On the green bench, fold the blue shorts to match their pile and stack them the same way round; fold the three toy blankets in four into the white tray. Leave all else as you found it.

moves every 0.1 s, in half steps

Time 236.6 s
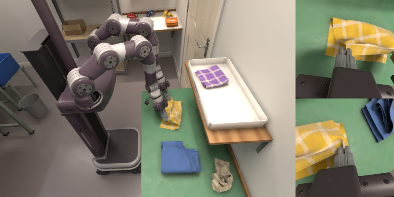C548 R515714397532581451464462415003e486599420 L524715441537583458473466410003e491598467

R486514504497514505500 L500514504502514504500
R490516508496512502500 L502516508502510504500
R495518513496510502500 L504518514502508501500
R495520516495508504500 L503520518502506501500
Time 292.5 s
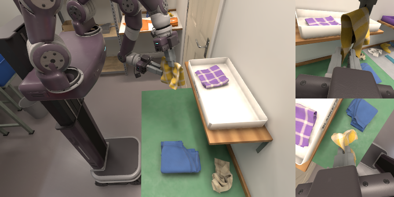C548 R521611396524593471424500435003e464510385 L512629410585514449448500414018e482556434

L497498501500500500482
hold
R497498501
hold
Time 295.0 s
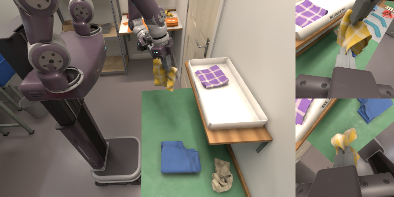C548 R517618399522597494446507416003e464508381 L506619424544548424414501450002e476521467

R484512507507482504527 L489470522519526511500
L494480515513518505500
R494500499502496501500
L497496498502502501500
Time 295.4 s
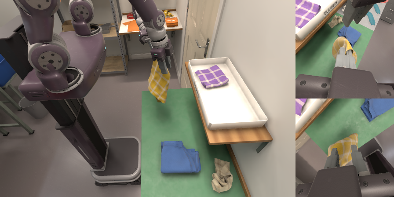C548 R515620400520598499453509412030e465508380 L505615427532557424408501461002e472514467

R498500499500500500506
hold
R499504495
R495526476502496501500 L497498501
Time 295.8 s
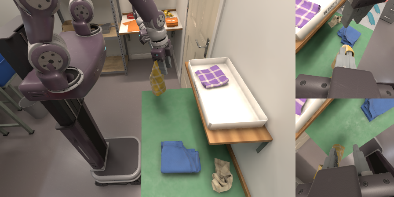C548 R515620400520598499453509412036e465509380 L505615427532558425408500461002e472514467

R494552455502490501500 L499496502502502501500
R492566442500488500500 L499496502504504500500
R492568442501486498500 L497496501506504501500
R492568442503482495500 L497496501
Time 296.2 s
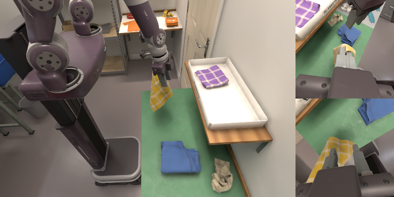C548 R514631391519598501459509409036e472515377 L505614428530559425407501463002e471512467

R497564442503480490500 L497496501503502502500
R507554449504476486500 L496498502503504502500
R517544456503472483500 L496496502504504500500
R522534467504472481500 L498496503504502500500
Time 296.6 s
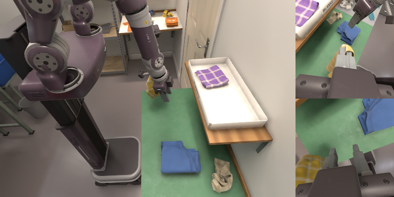C548 R515644380525597507474514404036e477524369 L505614428528562426407500464002e471511466

R523528474502472480500 L499498502504502500500
R518522481502470480500 L498498503504504500500
R517518487501470482500 L498498503505504499500
R514518492501470482500 L498496503505502499500
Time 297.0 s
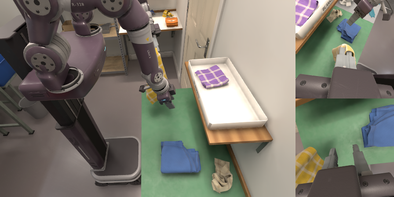C548 R520650375536592517500518402036e478531363 L505614429527564428406502467002e470510466

R512516495503470483500 L498496503504502500500
R508514498503470483500 L498498503504502500500
R509512501503470483500 L498498503505502499500
R504512505503470483500 L498498503505502499500
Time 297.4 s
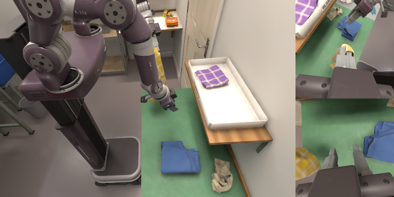C548 R522654375541587526521519404036e480537358 L505614430526566430405503468002e469509465

R500510507505470484500 L497498505504502500500
R499510509505470484500 L497498505504504500500
R497508512505470484500 L497498505
R495506513505470484500 L497498505504502498500
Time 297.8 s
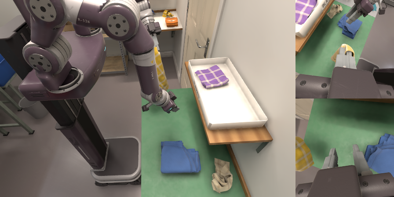C548 R523656377543581540546518413036e482542354 L505613431525569432405504470002e469508465

R492506514506472485500 L497498505505502499500
R488506516507472483500 L497498505505504499500
R485504517507470483500 L497498505504504500500
R483504518506470485500 L497498505504502500500
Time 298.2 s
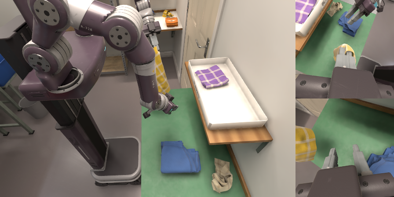C548 R521658380542574553565516426036e483547351 L505613432524571434404506472002e468507465

R481502517508470486500e498528485 L497498505505502499500e500498500
R478502517509470485500 L499498506
R475502518509470485500 L499498506504502498500
R470502519511472486500 L496500507505502499500
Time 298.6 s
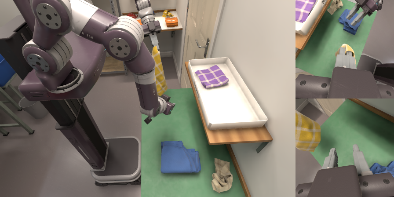C548 R517659384537566565581512442036e483553348 L505613433524573435404507473002e468506465

R472500516510474487500 L496500507504504500500
R479498511507482492500 L498498503503502499500
hold
hold
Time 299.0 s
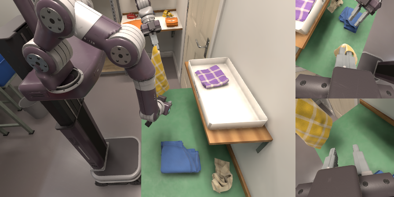C548 R514659387532560573588509454036e483556346 L505613434523574437404508474002e467506465

hold
hold
hold
R501500503
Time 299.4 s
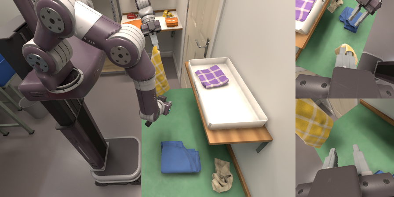C548 R514659387532560573588509454036e483556346 L505613434523574437404508474002e467506465

hold
hold
hold
hold
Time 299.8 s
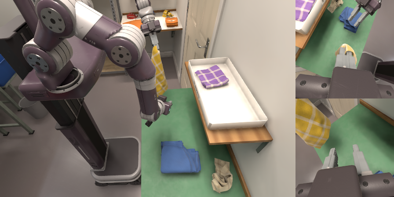C548 R514659387532560573588509454036e483556346 L505613434523574437404508474002e467506465

hold
hold
hold
hold
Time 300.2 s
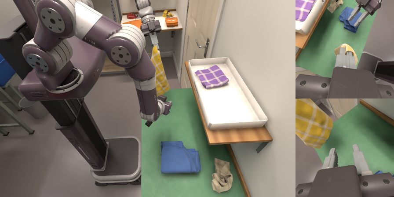C548 R514659387532560573588509454036e483556346 L505613434523574437404508474002e467506465

hold
hold
hold
hold
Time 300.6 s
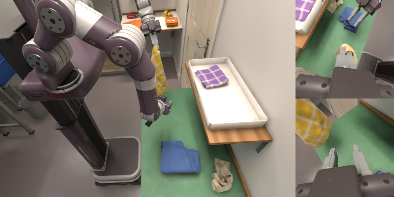C548 R514659387532560573588509454036e483556346 L505613434523574437404508474002e467506465

hold
hold
hold
hold
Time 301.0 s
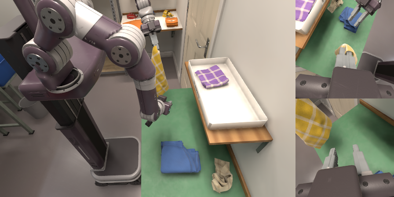C548 R514659387532560573588509454036e483556346 L505613434523574437404508474002e467506465

hold
hold
hold
hold
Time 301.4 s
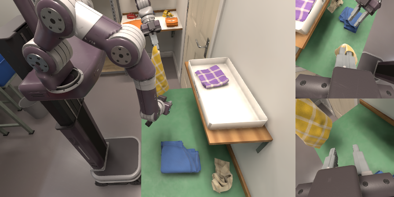C548 R514659387532560573588509454036e483556346 L505613434523574437404508474002e467506465

hold
hold
hold
hold
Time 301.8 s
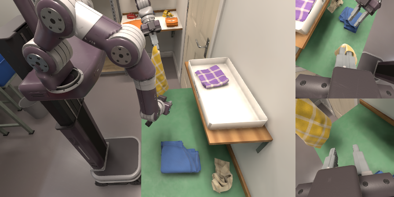C548 R514659387532560573588509454036e483556346 L505613434523574437404508474002e467506465

hold
hold
hold
hold
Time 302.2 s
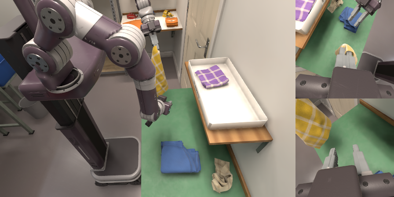C548 R514659387532560573588509454036e483556346 L505613434523574437404508474002e467506465

hold
hold
hold
hold
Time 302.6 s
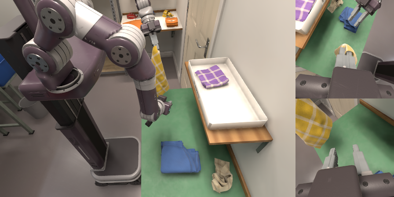C548 R514659387532560573588509454036e483556346 L505613434523574437404508474002e467506465

R488502505502502497500 L501500498499486502500
R479506508504504493500 L507500497497472501500
R475506511506506494500 L509500496497466501500
R475506511506506494500 L508502498498466499500
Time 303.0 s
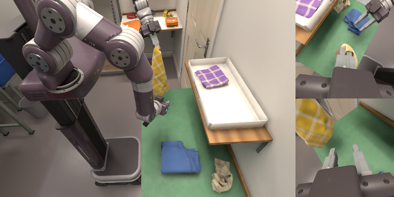C548 R511660388536558574587508452036e482558346 L507614434532573440409507459002e466505463

R475508511506506494500 L508502498500466500500
R475508511504506493500 L508500498499466502500
R475506511504506493500 L508500498497466501500
R475506511507506492500 L508502498497464501500
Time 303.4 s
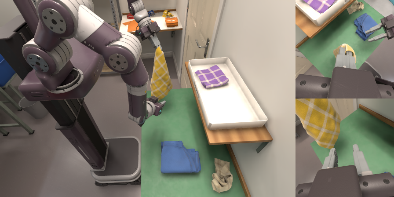C548 R506662391541553574585506448036e480562347 L509614433545573449421506439002e463505460

R475508511506506494500 L508500498497464501500
R476508509506506494500 L508500498497466501500
R475508511506504494500 L507500500499466502500
R475506511506504494500 L507500500499466502500
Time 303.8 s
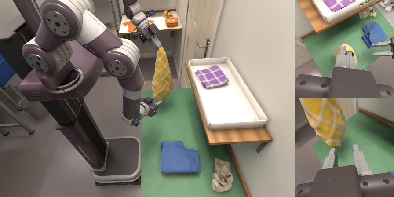C548 R502664393546548574584504445036e478567348 L511615433556573461439504421002e461505455

R475506511504506493500 L507500500498464499500
R475506511504506493500 L507502500498464499500
R475508511506506494500 L507500500497466501500
R476508509506506494500 L505500499497466501500
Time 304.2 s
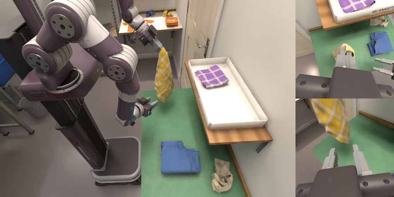C548 R497665395551544574581502442036e476572350 L513616433563573475460503408002e459506449

R476508509506506494500 L504502500499464502500
R476506509506506494500 L504502500499464502500
R475506511506506494500 L504500500497466501500
R475506511504506493500 L504500500497466501500
